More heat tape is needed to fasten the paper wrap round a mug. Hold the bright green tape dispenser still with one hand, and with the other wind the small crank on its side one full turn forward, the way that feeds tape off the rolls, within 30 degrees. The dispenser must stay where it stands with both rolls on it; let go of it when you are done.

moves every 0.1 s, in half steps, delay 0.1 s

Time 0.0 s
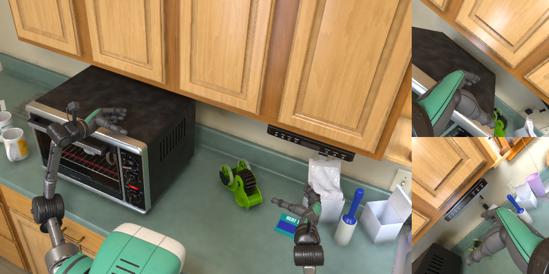C539 R572725451452516586587500548096t515488623i521606624m504606625r487607622l472604602e580798370 L440718522594530517518499402096t515512623i521394624m504394625r487393622l472396602e375785484

hold
R499494498 L499494498
R498482494e499482486 L498482494e507488502
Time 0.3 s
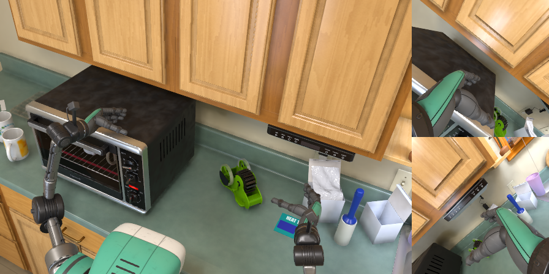C539 R572725451452516586587500548096t515488623i521606624m504606625r487607622l472604602e580798370 L440717522594530517518499402096t515512623i521394624m504394625r487393622l472396602e375785484

R497470493502500499500e495466472 L497470493502500499500e508476499
R496458491e492456473 L494458491e509466496
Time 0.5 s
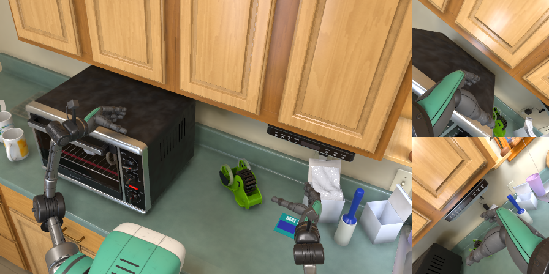C539 R571722451452516586587500548096t515488623i521606624m504606625r487607622l472604602e580794367 L440714522594530517518500402096t515512623i521394624m504394625r487393622l472396602e376782484

R495452493e490448476 L495450493e509458494
R497450497e490446480 L499450496e508454493
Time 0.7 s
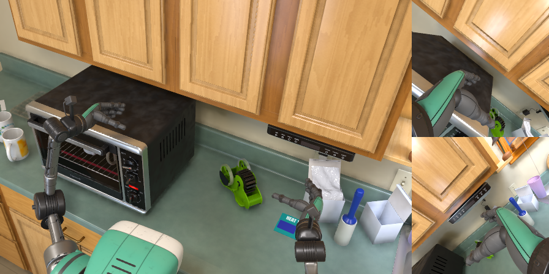C539 R571716449452516586587499549096t515488623i521606624m504606625r487607622l472604602e579789365 L439708520594529517518501402096t515512623i521394624m504394625r487393622l472396602e378777483

R500452500e492446484 L500454500500500500500e507454491
R501458502e491452482 L501458502e503460490
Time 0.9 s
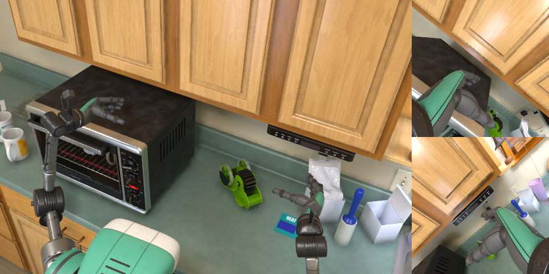C539 R571711449452516586587499549096t515488623i521606624m504606625r487607622l472604602e578783363 L439703520594529517518501402096t515512623i521394624m504394625r487393622l472396602e378772482

R502460499e491454482 L501460502e500460489
R500456500e491452482 L500456500e499456487
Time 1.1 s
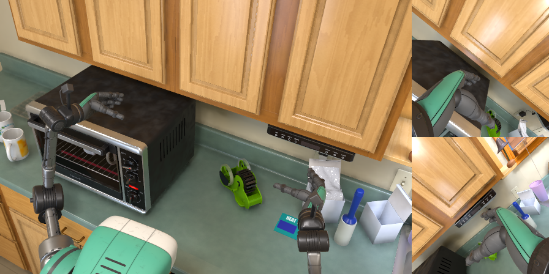C539 R571706449452516586587499549096t515488623i521606624m504606625r487607622l472604602e577778362 L439698521594529517518501402096t515512623i521394624m504394625r487393622l472396602e379767481

R500454500e492448484 L499454498e502454489
R500458500e492452484 L500458500e500458489
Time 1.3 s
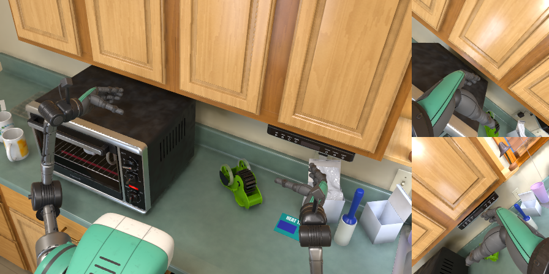C539 R571701449452516586587499549096t515488623i521606624m504606625r487607622l472604602e576772360 L439693520594529517518501402096t515512623i521394624m504394625r487393622l472396602e379762480

R501462502e492454484 L501460504e500458489
R501456502e492452486 L501458504e503456490
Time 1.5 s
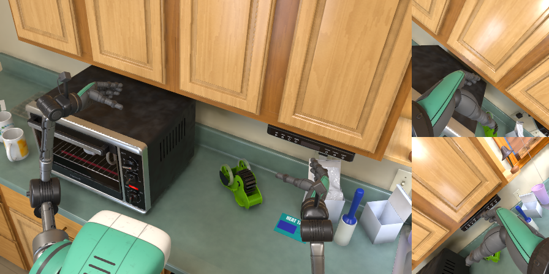C539 R571697449452516586587500549096t515488623i521606624m504606625r487607622l472604602e575767358 L439689521594529517518501402096t515512623i521394624m504394625r487393622l472396602e379758479

R501460502e494454490 L501460502e505458490
R503464501e493458488 L500464500e503462490
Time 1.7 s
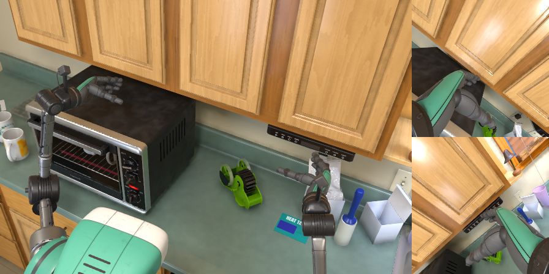C539 R571692450452516586587500549096t515488623i521606624m504606625r487607622l472604602e574762357 L439684521594529517518500402096t515512623i521394624m504394625r487393622l472396602e379753478

R501458502e492452490 L501458502e503456490
R501456502e493450492 L503456501e505454492
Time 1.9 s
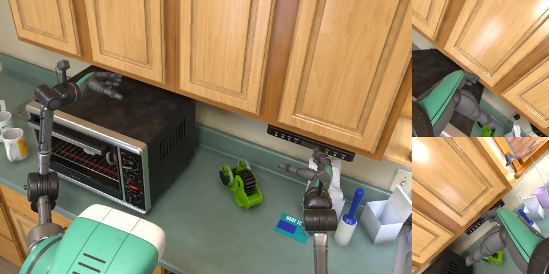C539 R571688450452516586587500549096t515488623i521606624m504606625r487607622l472604602e573757356 L439680521594529517518500402096t515512623i521394624m504394625r487393622l472396602e379749477

R501458502e493452492 L503458501e508456493
R503462503e494452490 L501460504498498501500e508458493
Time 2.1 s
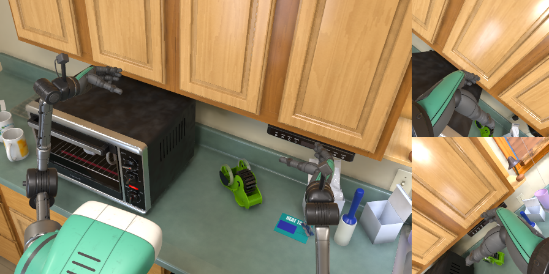C539 R571683450452516586587500549096t515488623i521606624m504606625r487607622l472604602e573751355 L439675521594529517518501402096t515512623i521394624m504394625r487393622l472396602e380744476

R501466504e494456490 L502466506e508462493
R501474504e494462485 L502476506e504472494
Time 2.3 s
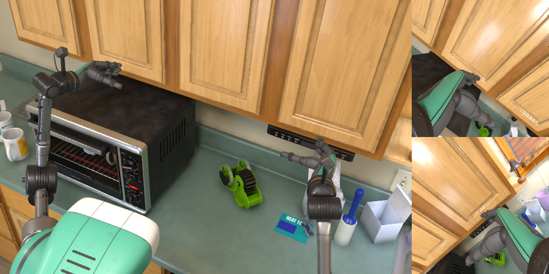C539 R571679450452516586587500549096t515488623i521606624m504606625r487607622l472604602e572747354 L440672522594530518519500402096t515512623i521394624m504394625r487393622l472396602e381740475

R501486504498500501500e498474488 L501486502e507484497
L501496502e511496502
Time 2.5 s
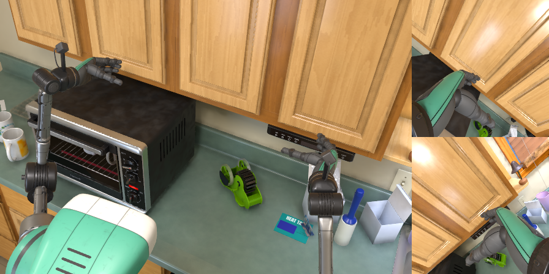C539 R571677451452516586587500549096t515488623i521606624m504606625r487607622l472604602e571743352 L440670522594530518519500402096t515512623i521394624m504394625r487393622l472396602e381738475

R503502501 L503502503498500501500e510500503
Le500496500
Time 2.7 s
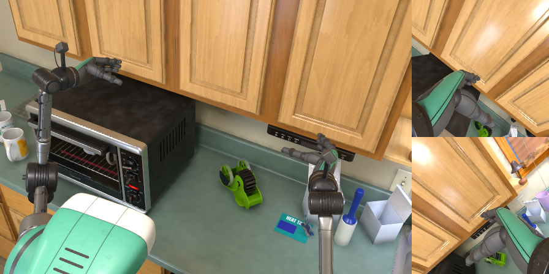C539 R572678451452517586587500549096t515488623i521606624m504606625r487607622l472604602e571743352 L440670522594530517519499402096t515512623i521394624m504394625r487393622l472396602e383738475

R500496500
L497496497
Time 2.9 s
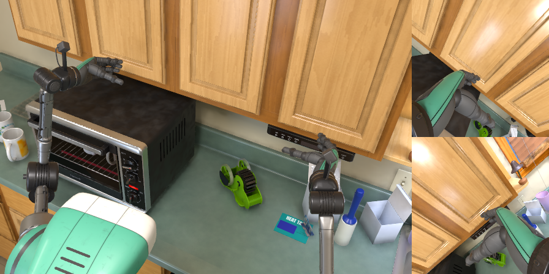C539 R572678451452517586587501549096t515488623i521606624m504606625r487607622l472604602e572743353 L440671523594530517519499402096t515512623i521394624m504394625r487393622l472396602e382738475

Lt501500500i500499500
Lt524485503i501491496m500495499r500499500
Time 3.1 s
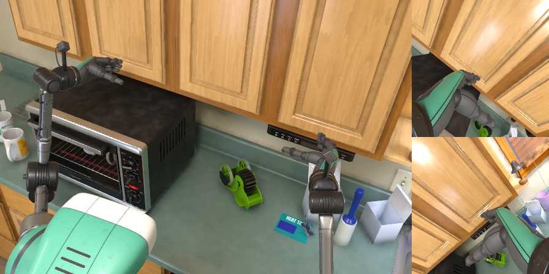C539 R572678451452516586587500549096t515488623i521606624m504606625r487607622l472604602e572743353 L440670522594530517519499402096t515512623i521394624m504394625r487393622l472396602e382738475

Lt552455494i502480490m500483497r499490497l499497498
L500498500t559426475i505465475m500470490r498479491l496495496
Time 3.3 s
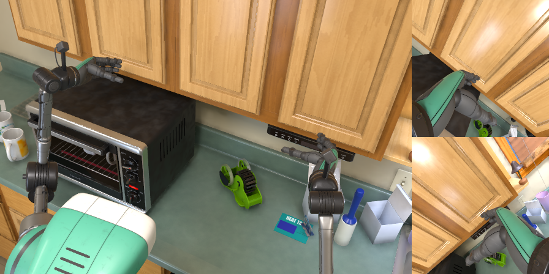C539 R572678451452516586587500549096t515488623i521606624m504606625r487607622l472604602e572743353 L440670522594530517519499402095t539498625i522388622m504388625r487391621l472395602e382738475

Lt531410456i505468474m500462481r496475486l491488490
Lt495424457i504481482m500475486r496474481l489482483
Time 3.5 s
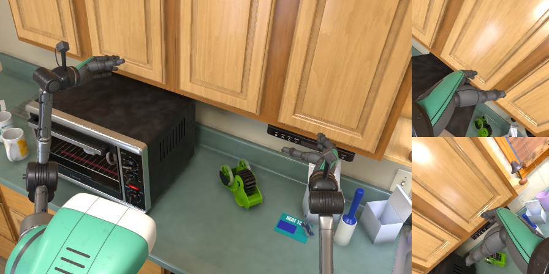C539 R572678451452516586587500549096t515488623i521606624m504606625r487607622l472604602e572743353 L440670522594530517519499402064t580444603i525365606m504364616r485374614l469392600e382738475

Lm501486489
Lt484482491i501497497m501494494r499494495l496495494
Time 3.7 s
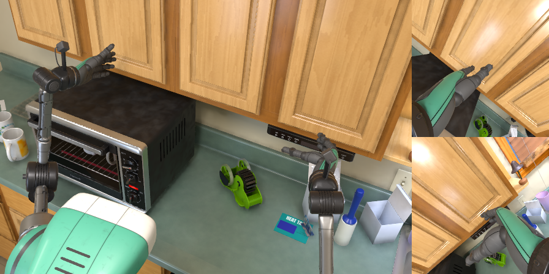C539 R572678451452516586587500549096t515488623i521606624m504606625r487607622l472604602e572743353 L440670522594530517519499402032t567404578i526360601m504352608r483360602l462381590e382738475

Lt490497502i501503503m500510508r500505505l499498498
Lt492507510i502515512m500563520r502535520l501514510
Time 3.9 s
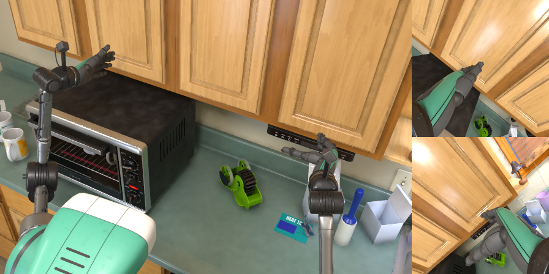C539 R572678451452516586587500549096t515488623i521606624m504606625r487607622l472604602e572743353 L440670522594530517519499402029t560400577i527359601m505351606r483360603l461382591e382738475

Lt486514515i502526518m500604493r505585507l508553513
Lt479519514i502520514m501593450r507597464l515580487
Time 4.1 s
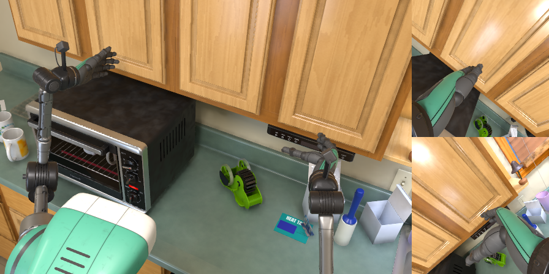C539 R572678451452516586587500549096t515488623i521606624m504606625r487607622l472604602e572743353 L440670522594530517519499402000t553406586i528373612m506411626r485397621l464398601e382738475

Lt479516510i501512507m500550443r505566438l514566458
Lt487509503i500508504l511530452
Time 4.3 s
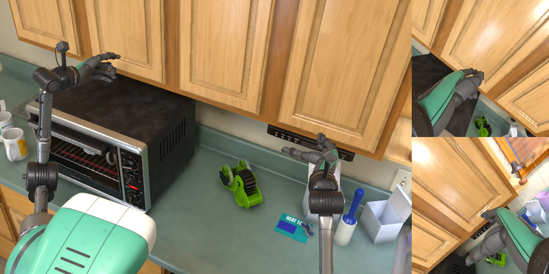C539 R572678451452516586587500549096t515488623i521606624m504606625r487607622l472604602e572743353 L440670522594530517519499402000t538417594i529383619m505460577r490463581l474460583e382738475

Lt495503499i499507503r500500479
Lt499502500m500499494r500499495
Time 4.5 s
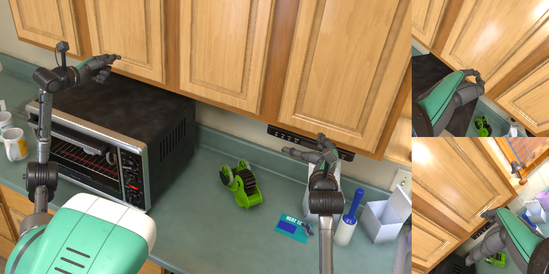C539 R572678451452516586587500549096t515488623i521606624m504606625r487607622l472604602e572743353 L440670522594530517519499402000t533420594i529388621m506461569r490463560l478463557e382738475

R501506502 L507500497l500499497
R500526504497500497500 L532504494498500501500t500502501m500499496
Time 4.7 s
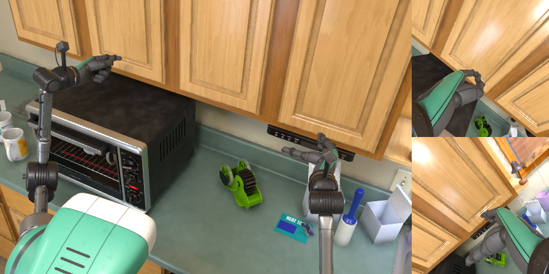C539 R572678451452516586587500549096t515488623i521606624m504606625r487607622l472604602e572744352 L441670522594530517519499402000t533421594i528390621m506460565r490462559l478463555e382738475

R501548508492500497500 L558510490494500500500
R503566514489500494500 L582520483491498499500
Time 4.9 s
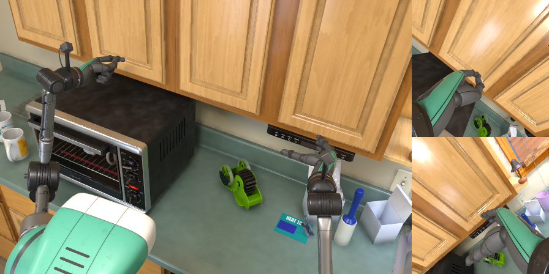C539 R571683452452519586587500549096t515488623i521606624m504606625r487607622l472604602e571745350 L446671521594531517518497402000t533422594i528390622m506460564r490462559l478462555e385738476

R501578519486500492500 L593532479491498499500
R496580523486502492500 L593544479490498502500
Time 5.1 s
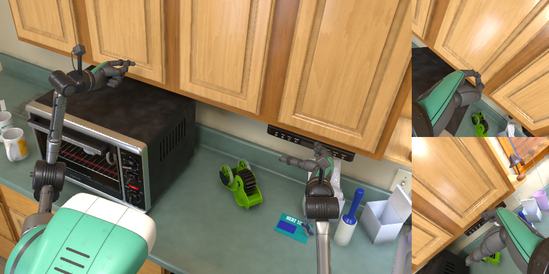C539 R572692454453525585587500549096t515488623i521606624m504606625r487607622l472604602e571747347 L456675519594531517519494402000t533422594i528390622m506460564r490462559l478462555e390739476

R495578526486502492500 L586554479490498502500
R494578530486500492500 L579562482491498499500
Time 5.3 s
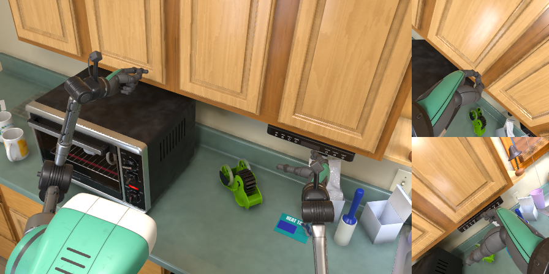C539 R571701457455530584588500548096t515488623i521606624m504606625r487607622l472604602e571748345 L466681517593532516520490403000t533422594i528390622m506460564r490462559l478462555e394741477

R493578533484500493500 L573568484491500499500
R495576536484500493500 L570574486492500501500
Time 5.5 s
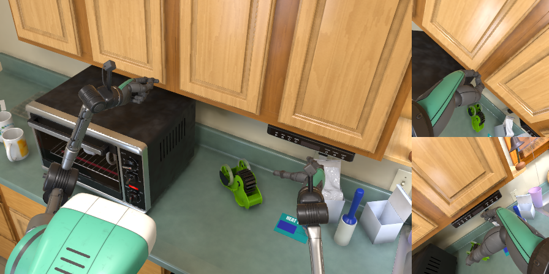C539 R571710460455536582588500548096t515488623i521606624m504606625r487607622l472604602e571750345 L474688515593532516521487403000t533422594i528390622m506460564r490462559l478462555e396746477

R494574539486500492500 L568580487492498501500
R494574541486500492500 L562582489491498499500e514542497
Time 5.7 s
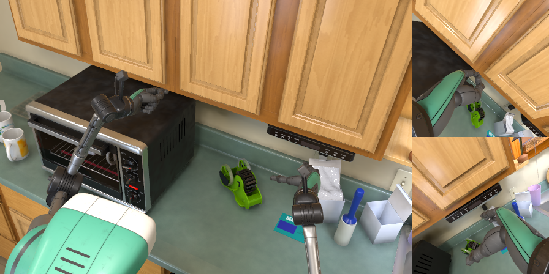C539 R570718464456542580588501548096t515488623i521606624m504606625r487607622l472604602e571751347 L481697513593533515522484404000t533422594i528390622m506460564r490462559l478462555e399750477

R493572542486500492500 L560584489491498499500e509544495
R491572544484502493500 L554586490492498501500
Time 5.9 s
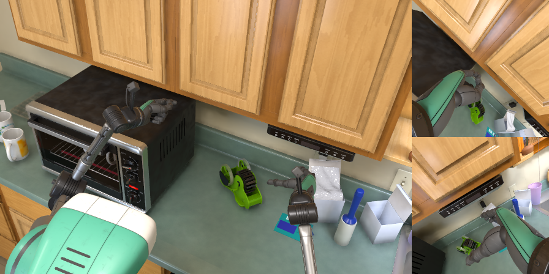C539 R570726469457547577588501548096t515488623i521606624m504606625r487607622l472604602e571753349 L488706512593533515522481404000t533422594i528390622m506460564r490462559l478462555e400755477

R491570549486502491500 L552588491492500501500
R492568550486500491500 L550590491492500501500
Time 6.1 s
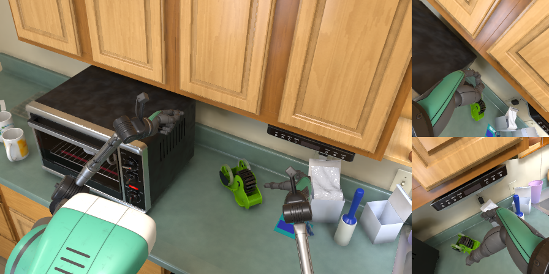C539 R569734474459552575588500547096t515488623i521606624m504606625r487607622l472604602e571755354 L493715511593534514523478405000t533422594i528390622m506460564r490462559l478462555e401760476

R494568550484500493500 L549592494492498501500
R492566550484502493500 L547592495491498499500
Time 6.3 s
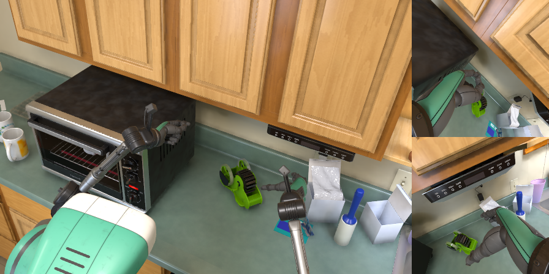C539 R568740478460556572588500548096t515488623i521606624m504606625r487607622l472604602e570756356 L497723510593535514523476406000t533422594i528390622m506460564r490462559l478462555e402763475

R491566553486502491500 L545594493491500499500e505542485
R491564553486500491500 L543594494492498501500e502540484
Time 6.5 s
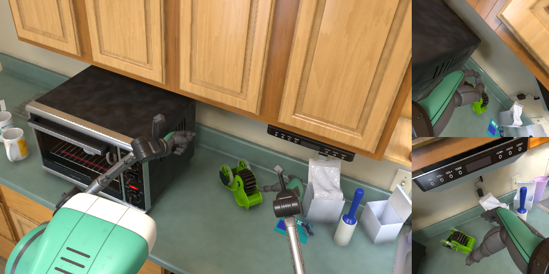C539 R567749485463563568588501547096t515488623i521606624m504606625r487607622l472604602e569759364 L504736509593535513523472407000t533422594i528390622m506460564r490462559l478462555e403770473

R489562556484500491500 L541594495492498501500e506540483
R489562556483502489500 L542594497491498499500e508540482
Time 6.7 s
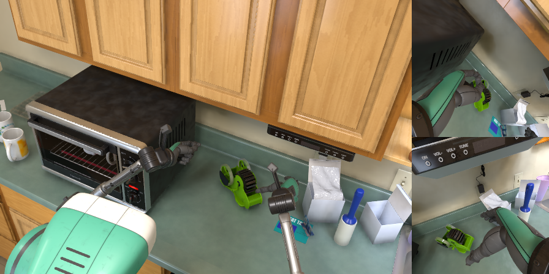C539 R566756490465568564588501547096t515488623i521606624m504606625r487607622l472604602e567760370 L508746509593535513524469408000t533422594i528390622m506460564r490462559l478462555e404774471

R490564557483502489500 L540598497491498499500
R490562557483502489500 L539596500492498501500
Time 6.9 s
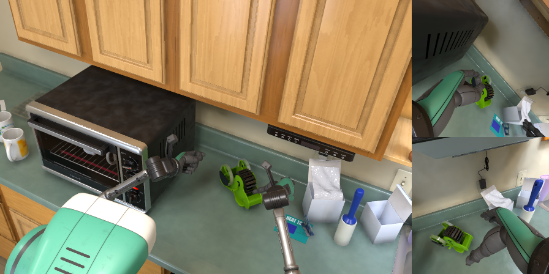C539 R566764497468573560588500547096t515488623i521606624m504606625r487607622l472604602e565761377 L513757508593536512525466409000t533422594i528390622m506460564r490462559l478462555e405779469

R488562558480502488500 L537596501492498501500
R488560558479502489500 L537596501489498500500e511530479
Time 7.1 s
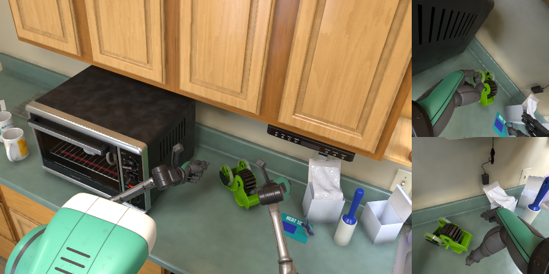C539 R565771503471579555588500547096t515488623i521606624m504606625r487607622l472604602e562761384 L517767508592536512526464410000t533422594i528390622m506460564r490462559l478462555e407783466

R488560556478502487500 L536594503489498500500e514526480
R488554552480502486500 L533588507489498500500e516524481
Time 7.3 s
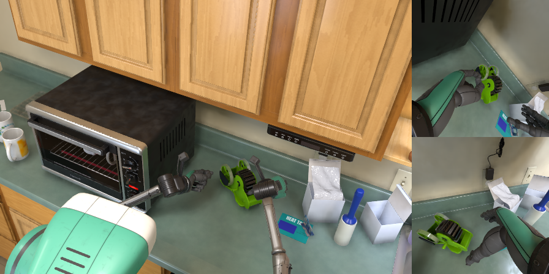C539 R563777509475584548589500546096t515488623i521606624m504606625r487607622l472604602e558760391 L521777509592537511526460412000t533422594i528390622m506460564r490462559l478462555e408786464

R489546543483500489500 L530580506492498501500e517520483
R492534529489500494500 L522556507
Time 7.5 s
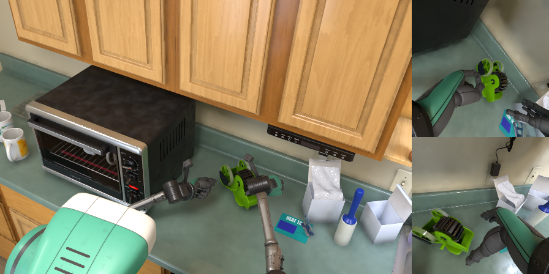C539 R562783513478588542589500546096t515488623i521606624m504606625r487607622l472604602e553759398 L524787510592537510527457414000t533422594i528390622m506460564r490462559l478462555e410788462

R496522517 L515534505
R498512505 L507514502
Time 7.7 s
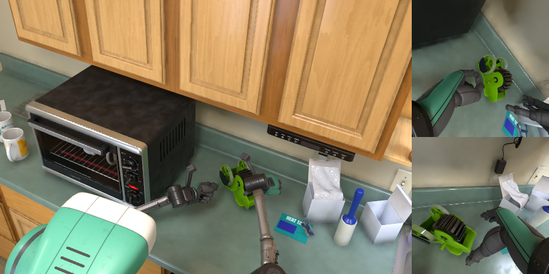C539 R562786515479589540589500546096t515488623i521606624m504606625r487607622l472604602e551759400 L526791510592537510527457414000t533422594i528390622m506460564r490462559l478462555e411789461

hold
L500498500
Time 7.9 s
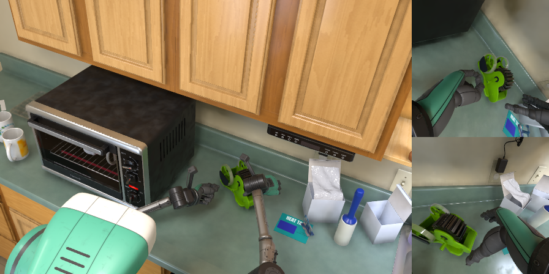C539 R562786515479589540589500546096t515488623i521606624m504606625r487607622l472604602e551760400 L526791510592537510527457414000t533422594i528390622m506460564r490462559l478462555e412789461

hold
R498502501t500504501i500497501m500496500r500496500l500497502 L500498500
R497514503i500495501m500495500r500495500 L503500497
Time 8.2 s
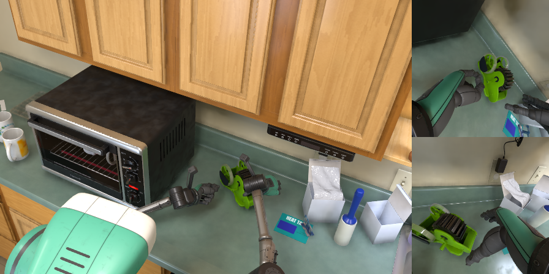C539 R562786515479589540589500546096t515488623i521606624m504606625r487607622l472604602e551760400 L526791510592537510527457414000t533422594i528390622m506460564r490462559l478462555e412789461

R496526506m500495500r500495500l500497502 L506502493
R495536510501502502500t500506500i500494500m500495500r500495500l500496502 L510504492
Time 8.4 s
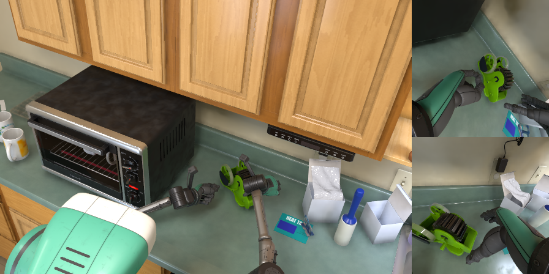C539 R561788516479589540589500546095t515491624i521601625m504602625r488602622l472602604e550761400 L527791510592537510527457414000t533422594i528390622m506460564r490462559l478462555e412789461

R493542516t500506500i500495500m500495500r500495500 L512506491
R491546516t500506500i500495500m500495500r500495500l500497502 L511506489497500499500
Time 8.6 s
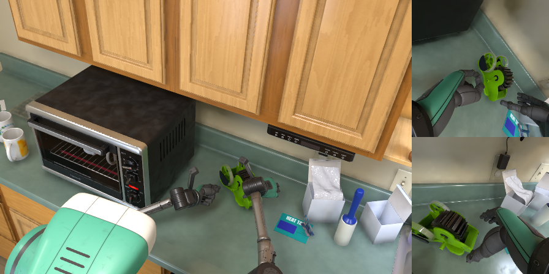C539 R561792517479589540589500545089t515495624i521598625m504600625r488600622l472600605e549762402 L528792509592537510527457414000t533422594i528390622m506460564r490462559l478462555e413790460

R489544517t500506500i500495500m500495500r500495500 L511506489
R489540517t500506500i500495500m500495500r500495500l500498501 L513504490500500500500
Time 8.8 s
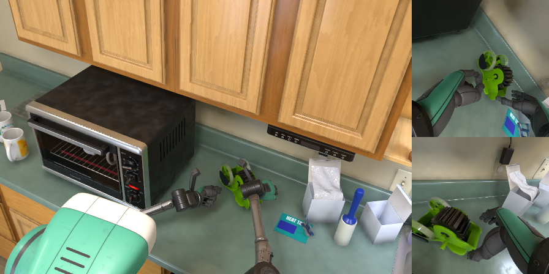C539 R560798519479589540589501545082t515498624i521595625m504597625r488597622l472598606e547763403 L529793508592537510527456414000t533422594i528390622m506460564r490462559l478462555e414790460

R491534516t500506500i500495500m500495500r500495500l500495502 L513504490
R494526511t500506500i500495500m500495500r500495500l500495502 L513504490
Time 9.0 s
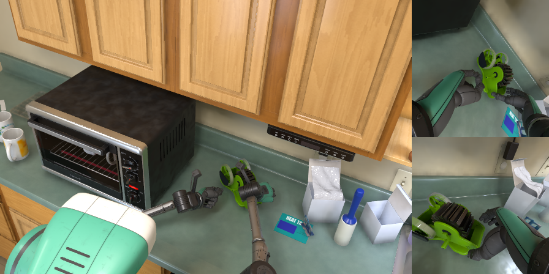C539 R559802521479589540589500546075t515502624i521592625m504593625r488593622l472596607e545764405 L531793507592537510527456414000t533422594i528390622m506460564r490462559l478462555e416790459

R495516508t500506500i500495500m500495500r500495500l500495502 L514506492
Rt500506500i500495500m500495500r500495500l500494501 L515504494
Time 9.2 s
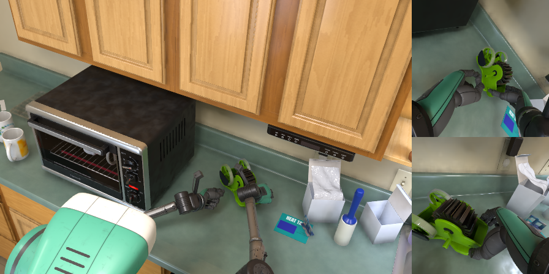C539 R558805522479589540589500545069t515505624i521589625m504590625r488590622l472591609e543764406 L532794506592537510527456414000t533422594i528390622m506460564r490462559l478462555e417790459

R500500500t500505500i500495500m500495500r500495500 L515504494
Rt500505500i500495500m500495500r500495500l500496500 L516502496
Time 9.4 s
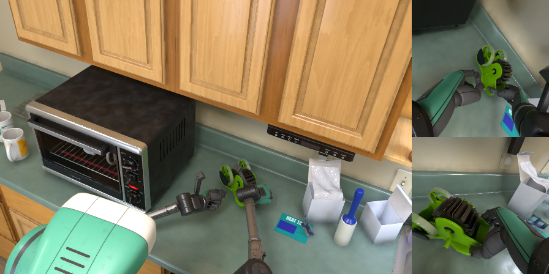C539 R558805523479589541589500545063t515509624i521586625m504587625r488587622l472587610e543764406 L534794505592537510527456414000t533422594i528390622m506460564r490462559l478462555e419790458

Rt499500500i501500500m500495500r500495500l500496500 L514502499
Rt500503500i500499500m500499500r500499500 L513502501
